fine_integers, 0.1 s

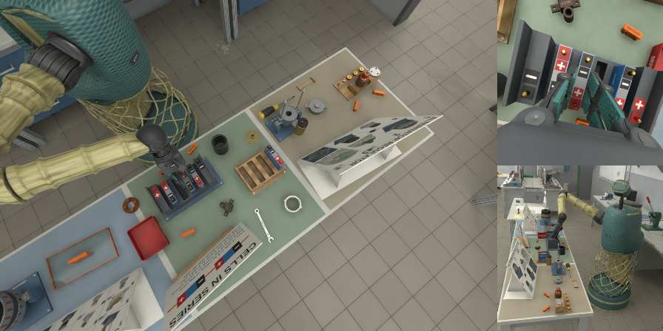R 611 -380 98, 30 -19 -94, -54 -84 0, 22. Base. Camera 911 -497 960, -11 28 -95, 93 38 1
61084,-38010,9839,28757,-8414,5245,2162,0,0,0

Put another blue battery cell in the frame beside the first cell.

61068,-37973,9895,28763,-8417,5240,3180,4,0,2
